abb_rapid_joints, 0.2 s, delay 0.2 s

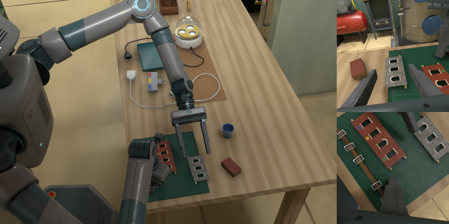R joints 63 37 -66 126 -110 95 25, 516 -103 17, 15 21 -97, 83 -57 0, 0. L joints 107 27 -141 99 52 20 -142, 652 2 45, 18 -85 -50, -98 -21 0, 79. Torso joints 627. Camera 578 -848 1155, -2 69 -72, 100 0 -3
T_ROB_R: MoveAbsJ [63.5,36.9,-65.5,125.9,-110.1,94.6,25.3], vmax, fine, tool0;
T_ROB_R: g_MoveTo 0.0;
T_ROB_L: MoveAbsJ [106.6,27.3,-141.4,99.1,51.9,20.3,-141.6], vmax, fine, tool0;
T_ROB_L: g_MoveTo 79.3;
Set_torso [626.7];

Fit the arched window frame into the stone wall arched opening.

T_ROB_R: MoveAbsJ [63.9,37.0,-65.2,125.6,-109.5,94.8,25.0], vmax, fine, tool0;
